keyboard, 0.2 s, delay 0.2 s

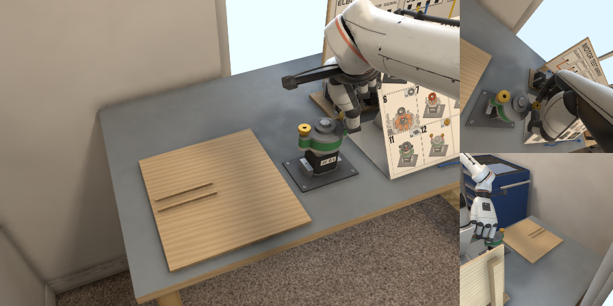R 212 511 645, 25 97 0, 2 -1 100, 8, tips 24 46 154, 25 87 156, 9 63 89, -14 60 80, -31 59 72. Camera 635, -5 67 74, 100 7 0

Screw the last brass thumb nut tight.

> a1 s1 e9 x3 thumb -1 -4 2 index -1 4 1
